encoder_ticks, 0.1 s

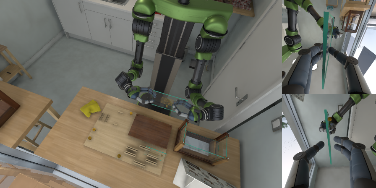R joints -1 7 126 61 -59 -128, 515 9 1312, 0 100 6, -100 0 0, 24, tips 0 -21 146, 12 20 147, -12 20 146. L joints 21 17 117 82 -81 -136, 518 142 1318, -12 -99 0, 99 -12 0, 0, tips 0 6 145, 12 -9 146, -12 -9 146. Torso joints 716. Base. Camera 982 57 2038, -53 -14 -83, -34 94 6
2037,2132,3479,2747,1377,593,24,0,-21,146,12,20,147,-12,20,146,2289,2239,3376,2978,1126,500,0,0,6,145,12,-9,146,-12,-9,146,716,0,0,2048

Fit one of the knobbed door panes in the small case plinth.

1981,2136,3477,2693,1412,620,24,0,-20,146,12,19,147,-12,20,146,2289,2238,3376,2979,1127,501,0,0,-16,133,12,12,135,-12,15,132,717,0,0,2048
